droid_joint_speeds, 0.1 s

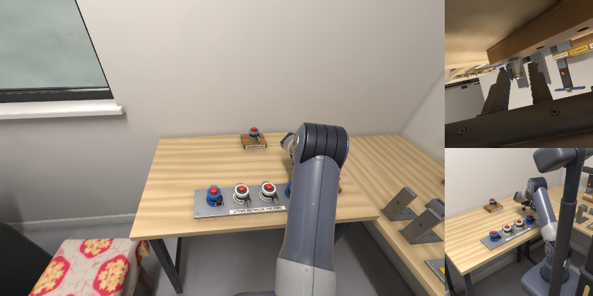R joints 19 54 66 -57 91 -55, 464 -335 44, -54 -70 -47, 79 -62 0, 27. Torso joints 366. Base. Camera 27 145 584, 78 -7 -62, -9 -100 0

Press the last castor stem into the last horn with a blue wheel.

[-0.01, -0.01, 0.03, 0.00, -0.01, 0.02, 1.00, 0.000, 0.000, 0.000, 0.00]
